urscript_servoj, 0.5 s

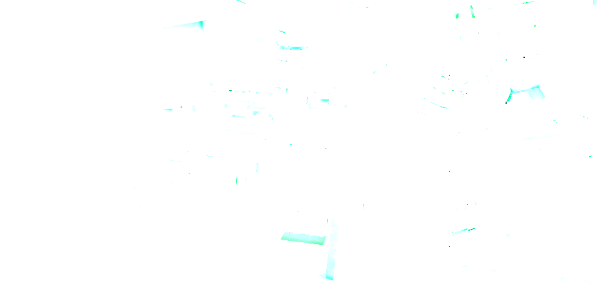R joints 112 27 -90 96 -69 98 -109, 431 -89 179, 0 0 -100, 0 -100 0, 128. L joints 118 38 -114 112 108 -76 95, 410 151 72, 0 0 -100, 45 -89 0, 111. Torso joints 299. Base. Camera -231 837 403, 73 -58 -36, -62 -79 1
servoj([1.9544, 0.4656, -1.5701, 1.6710, -1.2087, 1.7060, -1.9103]) # right
rq_move(0) # right
servoj([2.0545, 0.6553, -1.9926, 1.9599, 1.8825, -1.3303, 1.6570]) # left
rq_move(34) # left
set_torso([0.299])
set_base([0.000, 0.000, 0.0000])

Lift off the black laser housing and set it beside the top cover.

rq_move(0) # left
set_base([0.000, 0.000, 0.0002])
